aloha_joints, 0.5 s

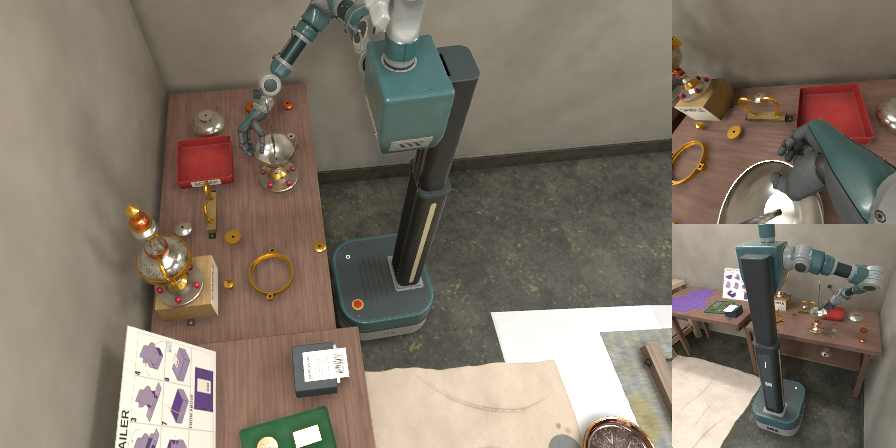R joints 30 74 -72 100 108 -15 22, 427 -227 870, -13 73 -67, 95 -11 -30, 24, tips 15 27 124, 21 67 125, 4 66 126, -12 67 122, -28 68 109. Torso joints 814. Base. Camera 345 866 2165, -9 -51 -86, -99 17 0
[0.521, 1.285, -1.255, 1.750, 1.887, -0.269, 0.379, 0.25, 0.015, 0.027, 0.124, 0.021, 0.067, 0.125, 0.004, 0.066, 0.126, -0.012, 0.067, 0.122, -0.028, 0.068, 0.109, 0.814, 0.000, 0.000, 0.000]

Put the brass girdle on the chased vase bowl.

[0.482, 1.386, -1.122, 1.742, 2.105, -0.394, 0.197, 0.25, 0.015, 0.027, 0.124, 0.021, 0.067, 0.126, 0.004, 0.066, 0.126, -0.012, 0.067, 0.122, -0.028, 0.069, 0.109, 0.814, 0.000, 0.000, 0.000]
